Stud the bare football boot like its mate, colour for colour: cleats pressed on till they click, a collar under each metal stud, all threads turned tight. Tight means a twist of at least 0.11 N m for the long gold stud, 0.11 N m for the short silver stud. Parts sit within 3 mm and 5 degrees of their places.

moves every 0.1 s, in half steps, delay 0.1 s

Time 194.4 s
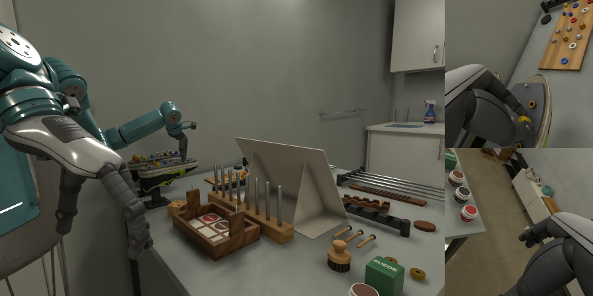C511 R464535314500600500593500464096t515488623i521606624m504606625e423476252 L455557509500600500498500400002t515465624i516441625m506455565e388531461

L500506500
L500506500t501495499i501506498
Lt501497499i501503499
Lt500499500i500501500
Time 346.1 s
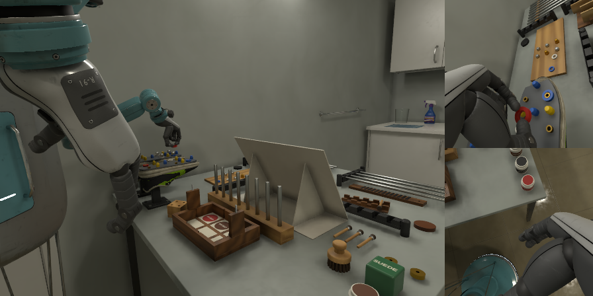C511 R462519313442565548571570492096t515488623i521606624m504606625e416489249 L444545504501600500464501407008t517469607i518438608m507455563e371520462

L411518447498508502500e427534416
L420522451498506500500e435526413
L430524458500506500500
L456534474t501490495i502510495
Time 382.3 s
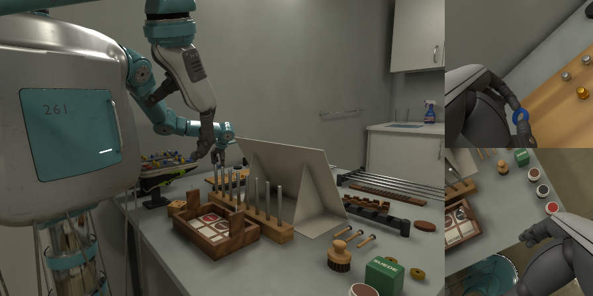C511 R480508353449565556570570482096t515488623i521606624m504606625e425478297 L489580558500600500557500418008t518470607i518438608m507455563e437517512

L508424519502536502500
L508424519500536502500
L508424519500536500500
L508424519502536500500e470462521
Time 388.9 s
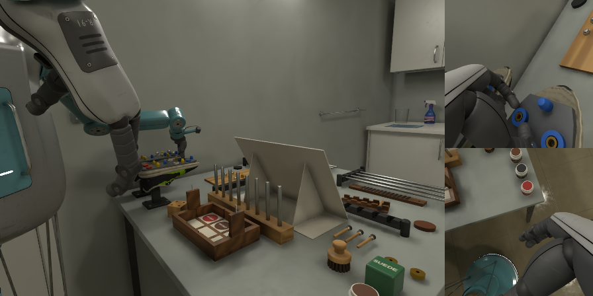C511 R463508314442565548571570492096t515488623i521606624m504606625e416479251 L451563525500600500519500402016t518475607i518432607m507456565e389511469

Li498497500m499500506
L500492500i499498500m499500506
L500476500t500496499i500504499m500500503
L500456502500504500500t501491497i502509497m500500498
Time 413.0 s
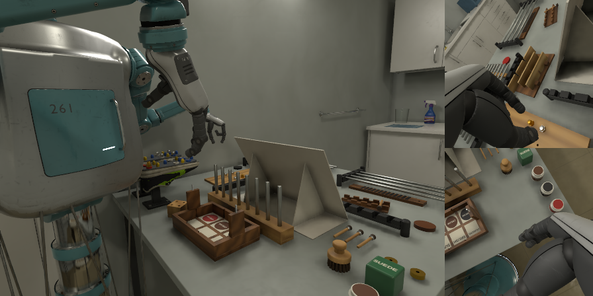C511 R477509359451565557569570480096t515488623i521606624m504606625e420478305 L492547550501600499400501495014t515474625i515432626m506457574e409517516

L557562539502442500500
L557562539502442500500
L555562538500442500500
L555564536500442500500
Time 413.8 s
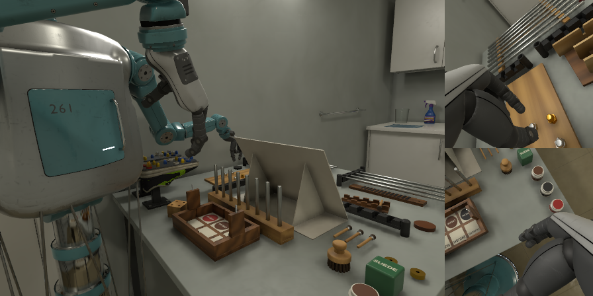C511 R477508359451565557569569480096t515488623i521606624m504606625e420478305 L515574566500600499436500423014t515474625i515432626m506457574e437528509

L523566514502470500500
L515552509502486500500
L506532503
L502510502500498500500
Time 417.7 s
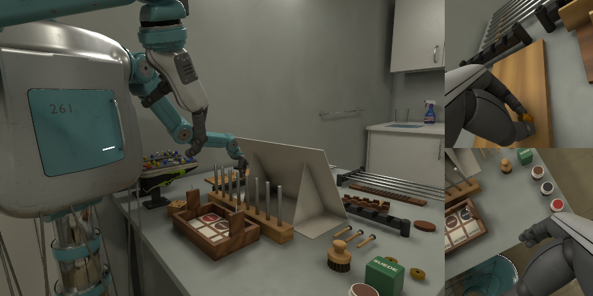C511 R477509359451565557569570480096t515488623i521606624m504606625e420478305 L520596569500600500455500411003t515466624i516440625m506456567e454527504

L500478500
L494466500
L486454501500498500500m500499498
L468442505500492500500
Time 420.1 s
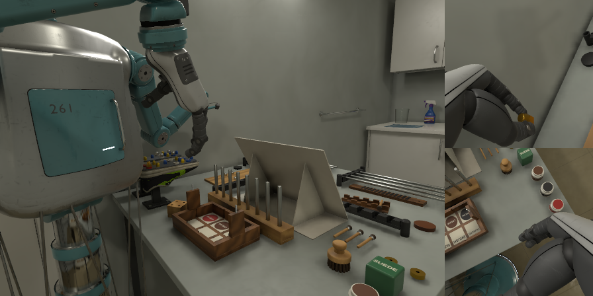C511 R477509359451565557569570480096t515488623i521606624m504606625e420478305 L472541574500600502511502401003t515466624i516440625m506455562e428530507

B503475509
B505463514
B506453518
B507445521
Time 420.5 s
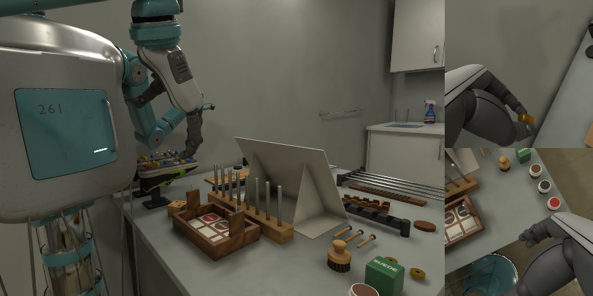C511 R475508353449566556569570482096t515488623i521606624m504606625e419478297 L464541568499600502514502401003t515466624i516440625m506455562e422530499

B508440523
B508438524
L500498498 B508439524
B507442522
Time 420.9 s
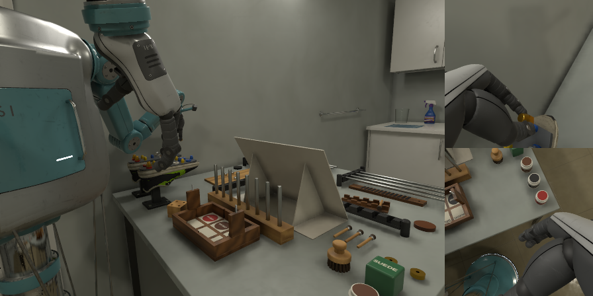C511 R468508334445565552571570487096t515488623i521606624m504606625e416478276 L443541548500600502521502402003t515466624i516440625m506455562e405530477

B507447520
B506455517
B504465514
B502477509
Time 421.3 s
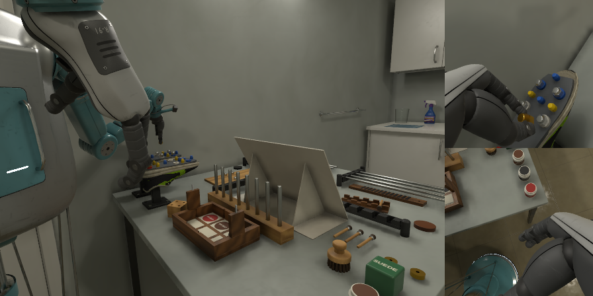C511 R463508317442565549571569491096t515488623i521606624m504606625e415478256 L425540529500600502527502404003t515466624i516440625m506455562e392530456

B501490504
hold
hold
hold
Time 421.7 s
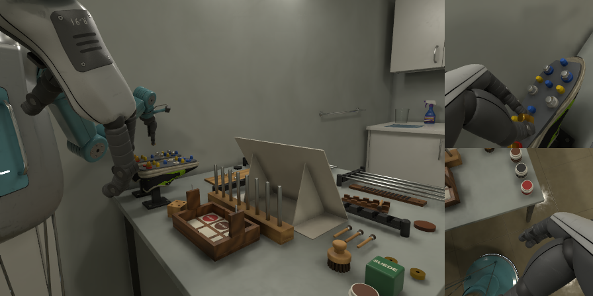C511 R462508313442565548571570492096t515488623i521606624m504606625e415478250 L420540524499600502528502404003t515466624i516440625m506455562e388530450

hold
hold
hold
hold
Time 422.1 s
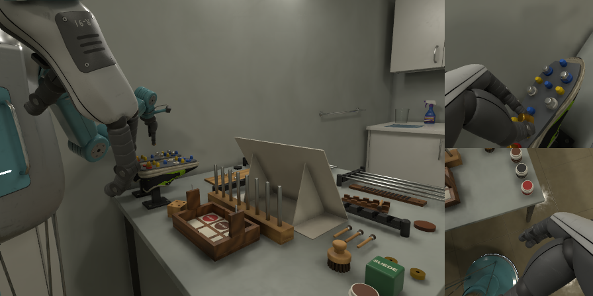C511 R462509313442565548571570492096t515488623i521606624m504606625e415478251 L420540524499600502528502404003t515466624i516440625m506455562e389530451

hold
L496502478500502500500
L494506452500506500500
L492514428498510500500
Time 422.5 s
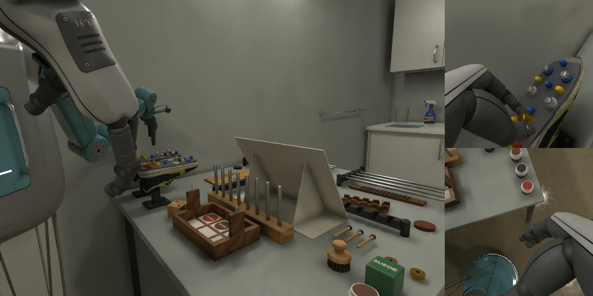C511 R462508314442565548571570492096t515488623i521606624m504606625e415478251 L420541523499600502528502404003t515466624i516440625m506455562e388530450

L489518415498514500500
L489524411498516498500
L489528419496514498500
L493534444
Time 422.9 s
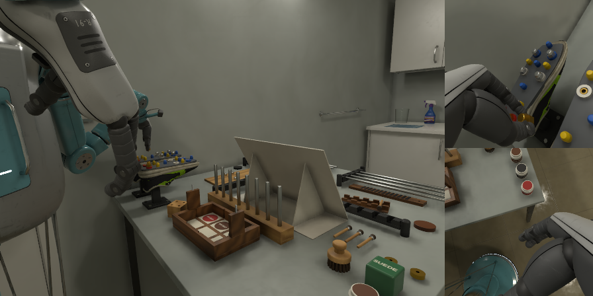C511 R462509313442565548571570492096t515488623i521606624m504606625e415478251 L418544507500600501519501402003t515466624i516440625m506455562e382537437

L498538474498504500500e481508461
L499528492e486502481
hold
hold
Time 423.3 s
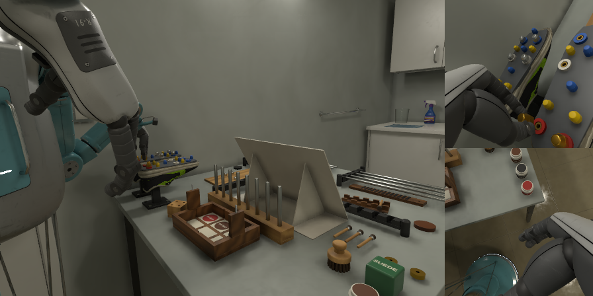C511 R463508313442565548571570492096t515488623i521606624m504606625e415478251 L417551499500600500515500401003t515466624i516440625m506455562e377539428

hold
hold
hold
L500500502
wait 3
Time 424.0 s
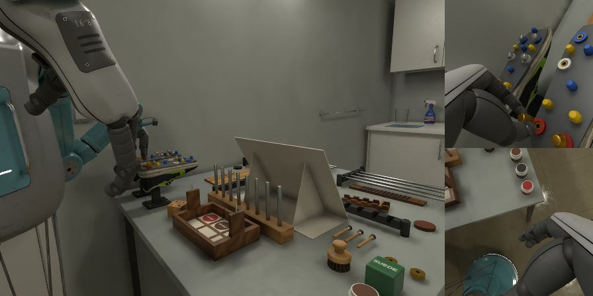C511 R462509313442565548571570492096t515488623i521606624m504606625e415478251 L417551499500600500515500401003t515466624i516440625m506455562e377539428

L502508500
L502516498
L502518498
L502516500
L500512500
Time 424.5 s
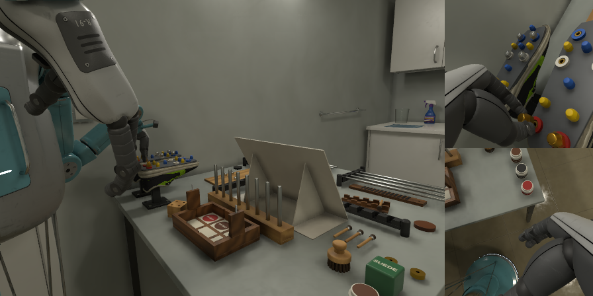C511 R462509313442565548571570492096t515488623i521606624m504606625e415478251 L417554499500600500515500401003t515466624i516440625m506455562e377539427

L500508500
L500506500
L500504500
L500504500
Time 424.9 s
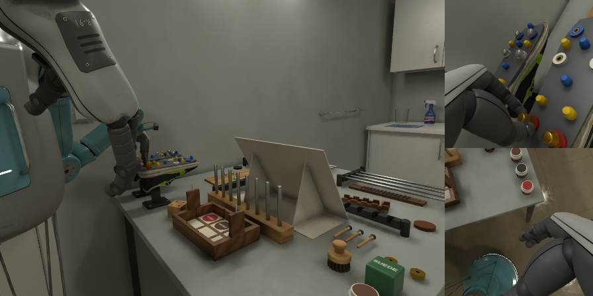C511 R462508313442565548571570492096t515488623i521606624m504606625e415478251 L417555499500600500515500401003t515466624i516440625m506455562e377540426

L500502500500508500500
L500502500500546500500
L500502500500588500500
L500500500500612500500
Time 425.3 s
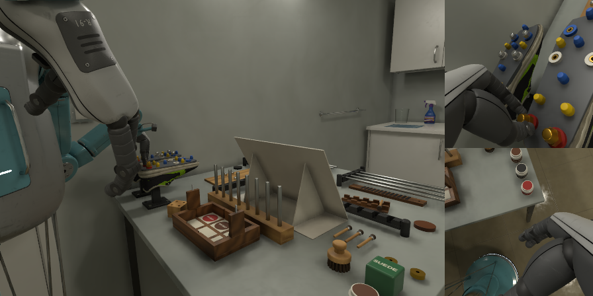C511 R463509313441565548571570492096t515488623i521606624m504606625e415478251 L417556499500600500502500400003t515466625i516440625m506455562e374539425

L500500500500616498500
L500500500500616498500
L500500500500616498500e447432559
L500500502500616498500
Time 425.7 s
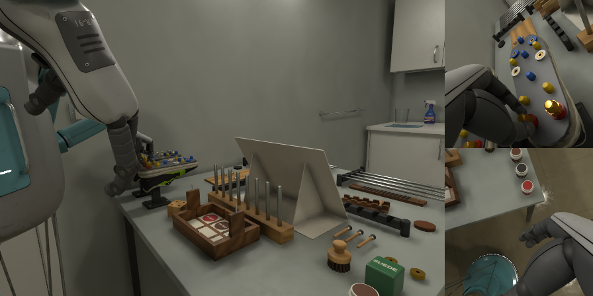C511 R462508313442565548571570492096t515488623i521606624m504606625e415478251 L417556499499600500428500430003t515466625i516440625m506455562e354526431

L500500502498616498500e501448580
L500500500500616500500
L502500500500610500500
L502500500500572500500
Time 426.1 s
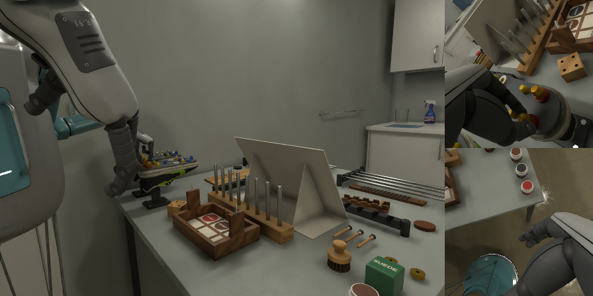C511 R462509313442565548571570492096t515488623i521606624m504606625e415479251 L417556499500600500400500506003t516466625i516440625m506455562e353515446

hold
hold
hold
hold
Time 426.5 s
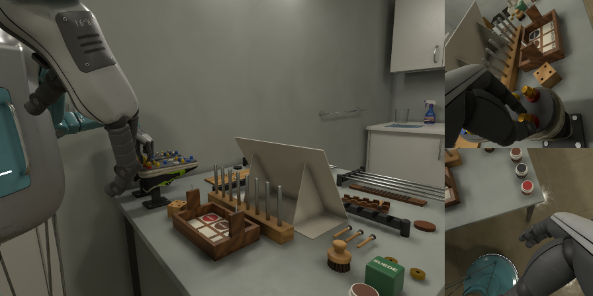C511 R462508313442565548571570492096t515488623i521606624m504606625e415479251 L417556499500600500407500536003t517466625i516440625m506455562e356511453

hold
hold
L502500498
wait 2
Lt500489497i502510497
Lt500496499i501504499
Lt500501500i500499500
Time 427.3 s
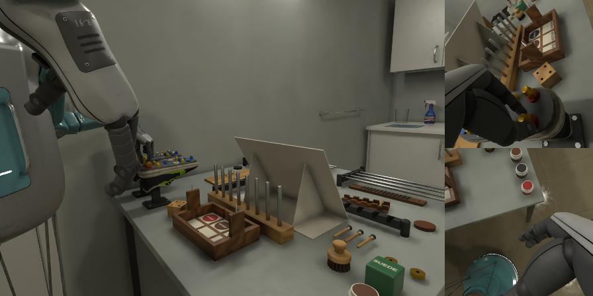C511 R462508314442565548571570492096t515488623i521606624m504606625e415479251 L417556499500600500407500536004t516467625i516440625m506455562e356511453

L500502498t500501500
Lt500501500i499498500
Lt500501500i499497500
Lt500505500i500495500m500500502
Lt500505499
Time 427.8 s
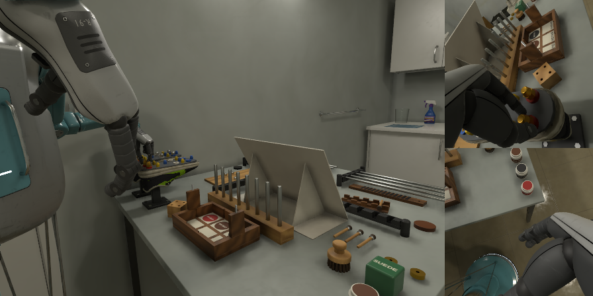C511 R462509313442565548571570492096t515488623i521606624m504606625e415479251 L417556499500600500407500536008t516469625i515438625m506455562e356511453

Lt499503499i500498500m500501507
Lm500503506
L500496500i500499500m500501507
L500478502m500500505
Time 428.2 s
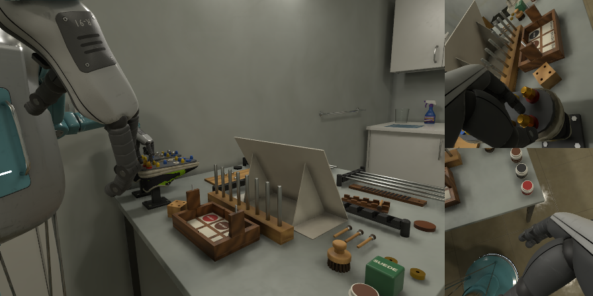C511 R462509313442565548571570492096t515488623i521606624m504606625e415479251 L417556499500600500407500536013t515473624i515434625m506457568e356511453

L502460502500496500500t500501500e504500502
L506456505500484500500m500500502e508512495
L511466509498470498500m500500501e503516488
L513472511498464498500
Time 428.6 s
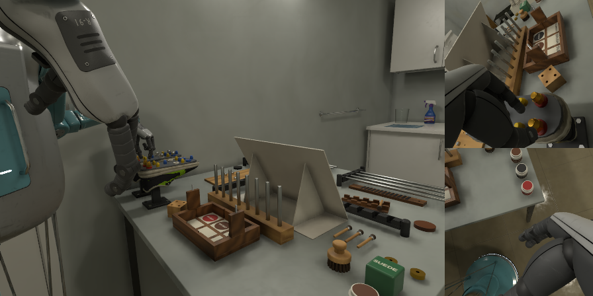C511 R462508313442565548571569492096t515488623i521606624m504606625e415478251 L418550499500600500405500532014t515474624i515433625m507457573e357512453

L513474513500462498500
L513478513500462500500
L515478515500464500500
L519478516500468498500
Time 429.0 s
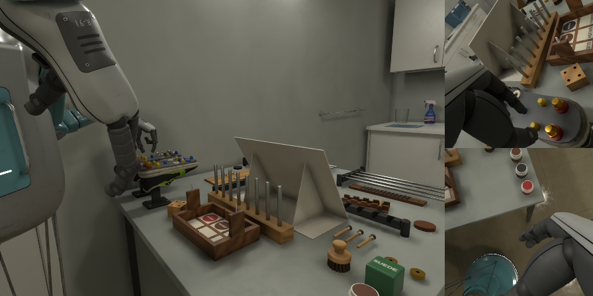C511 R462509313442565548571570492096t515488623i521606624m504606625e415478251 L421544502501600500400501505014t515474624i515433625m507457574e356513451

L519480516502472498500
L513488509502484500500
L504496504500494500500
hold
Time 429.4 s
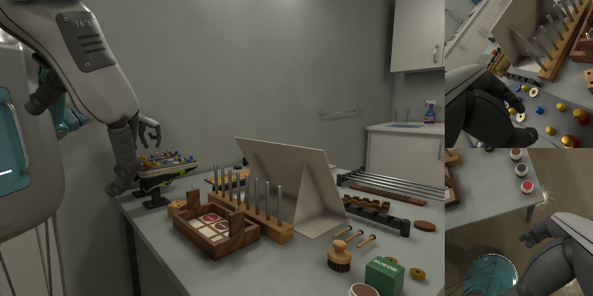C511 R462509313442565548571570492096t515488623i521606624m504606625e415478251 L424541505501600500401501486014t515474624i515433625m507457574e357513451

hold
hold
B500503499
B499512496
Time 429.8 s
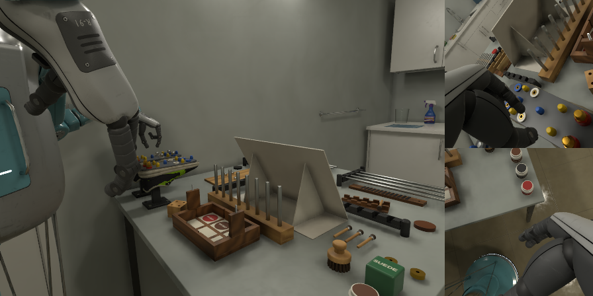C511 R462508313442565548571570492096t515488623i521606624m504606625e415478251 L424540505502600500401502486014t515474624i515433625m507457574e357513452

B498524491
B497536486
B496547482
B495555480
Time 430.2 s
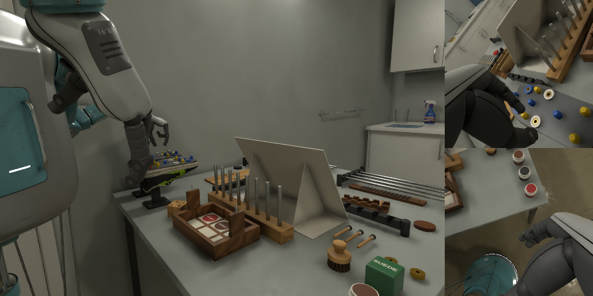C511 R465508322443565550571569490096t515488623i521606624m504606625e416478258 L432540514502600500401502489014t515474624i515433625m507457574e362513461

B495560478
B496562477
B496562476
B496559477
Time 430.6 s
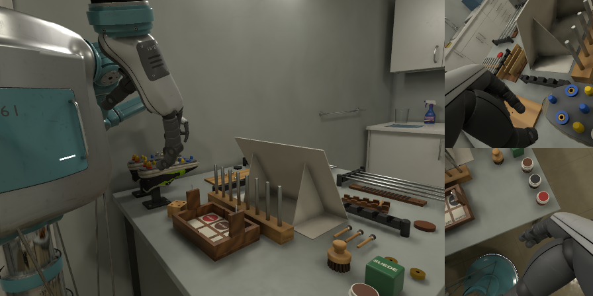C511 R471508341447565554570569485096t515488623i521606624m504606625e417478280 L452541535502600500400502496014t515474624i515433625m507457574e377513485

B496554480
B496546483
B497536486
B498525490
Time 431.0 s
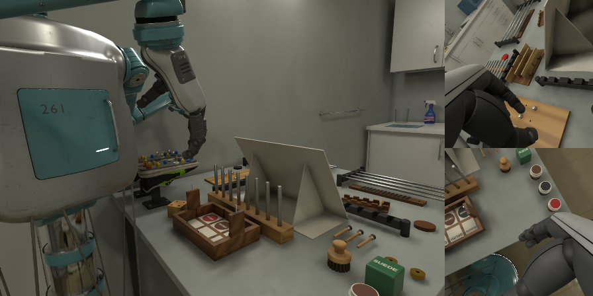C511 R477508357450566557569570481096t515488623i521606624m504606625e420478300 L469541551501600500400501502014t515474624i515433625m507457574e393513507

B499513495
hold
hold
hold
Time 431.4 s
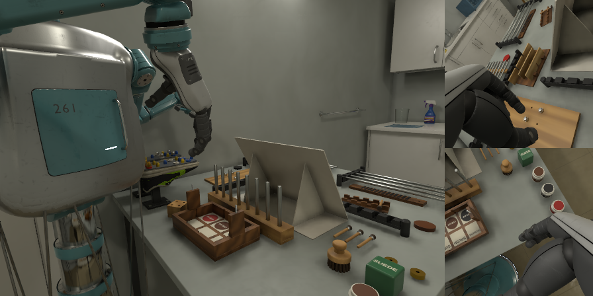C511 R478508359451565557569570480096t515488623i521606624m504606625e421478306 L474541555501600500400501503014t515474624i515433625m507457574e398513514

hold
hold
hold
hold
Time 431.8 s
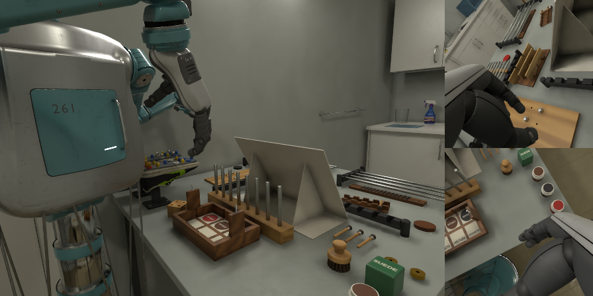C511 R478508359451565557569570480096t515488623i521606624m504606625e421478305 L473541554502600500400502503014t515474624i515433625m507457574e398513513

L511510513500496500500
L524522528500490500500
L533538537500476500500
L537552539500462500500
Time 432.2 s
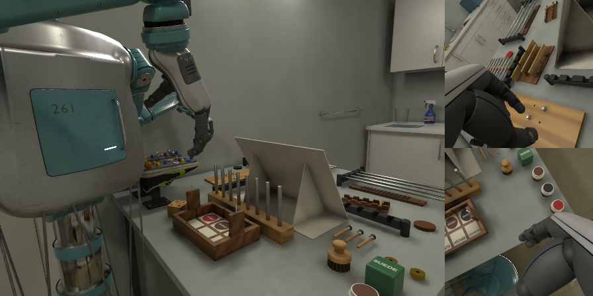C511 R478508359451565557569570480096t515488623i521606624m504606625e421478305 L477544558502600500400502498014t515474624i515433625m507457574e400514515

L540560541500452500500
L540562543502448502500
L540562543502446502500
L538562541502444500500
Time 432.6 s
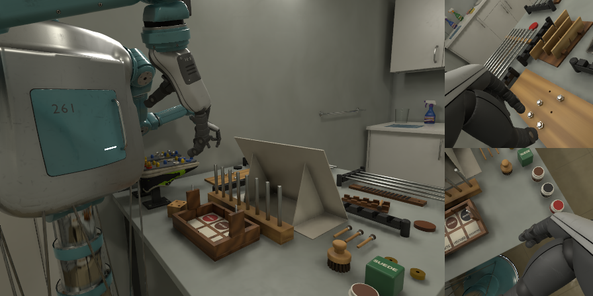C511 R478509359451565557569570480096t515488623i521606624m504606625e421478305 L485556567500600500407500464014t515474624i515433625m507457574e407519514

L538564541502444500500
L537566539500446500500
L535568537500446500500
L533570535500446500500
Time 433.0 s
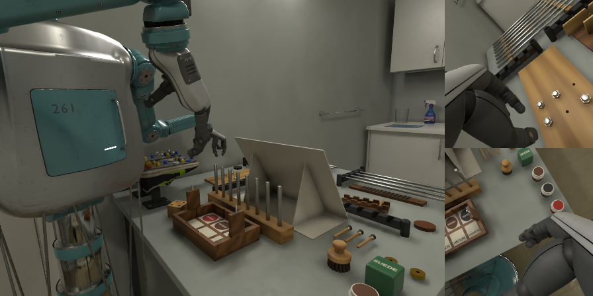C511 R478508359451565557569569480096t515488623i521606624m504606625e421478305 L492570575500600499427500431014t515474624i515433625m507457574e419525512

L527572530502450500500
L522570522502458502500
L513562515502472502500
L509548509502486500500
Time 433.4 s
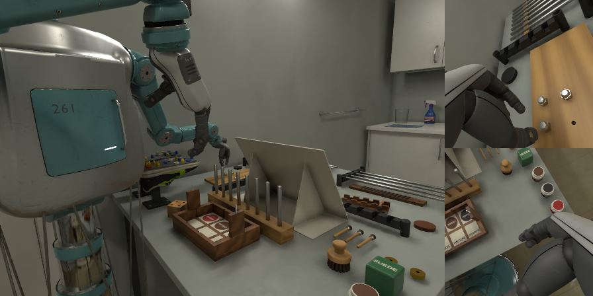C511 R478509359451565557569570480096t515488623i521606624m504606625e421478305 L498584581500600500453499412014t515474624i515433625m507457574e433529509

L502530504
L502510502500498500500
hold
hold
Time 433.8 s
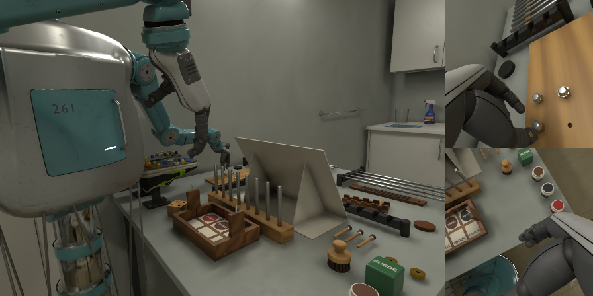C511 R478508359451565557569570480096t515488623i521606624m504606625e421478305 L498589582500600500457500410014t515474624i515433625m507457574e438529508

hold
hold
hold
L498500500
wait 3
L500510500500502500500
L498520500
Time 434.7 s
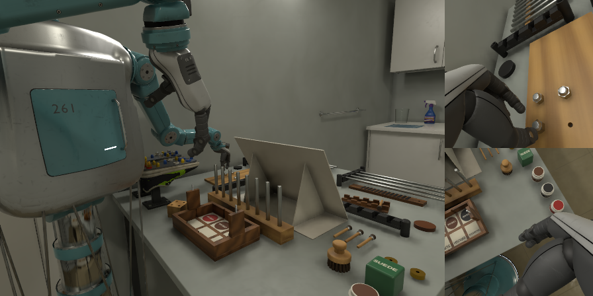C511 R478509359451565557569570480096t515488623i521606624m504606625e421478305 L498589582500600500457500410014t515474624i515433625m507457574e438529508

L500524500
L500524500
L500520500
L500516500
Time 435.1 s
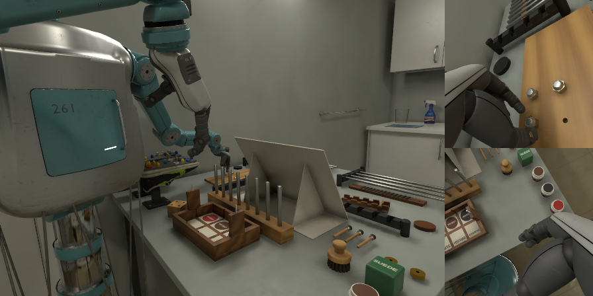C511 R478509359451565557569570480096t515488623i521606624m504606625e421478305 L498594582500600500456500410014t515474624i515433625m507457574e440529508

L500510500
L500506500
hold
hold
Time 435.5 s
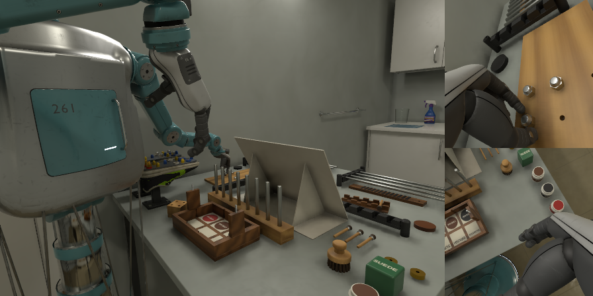C511 R478508359451565557569570480096t515488623i521606624m504606625e421478305 L498596582500600500456500410014t515474624i515433625m507457574e441528508

L500500500t500498500i500503500
Lt500496500i500505500
Li500505500
Lt500496500i500505500
Li500505500
